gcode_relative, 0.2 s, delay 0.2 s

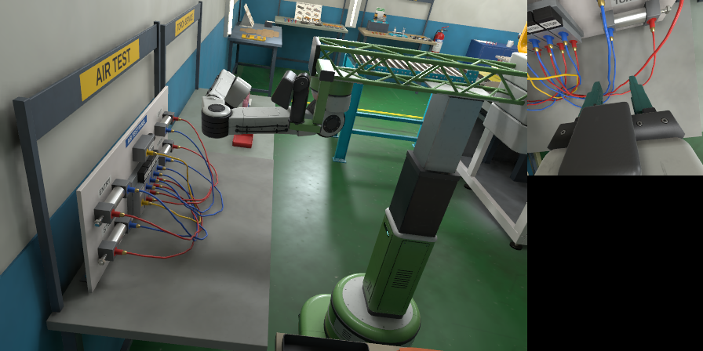R 755 -236 261, 49 0 -87, 0 -100 0, 50. Base. Camera 545 1331 953, -2 -87 -49, -99 -4 12

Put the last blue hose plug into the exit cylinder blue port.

M2
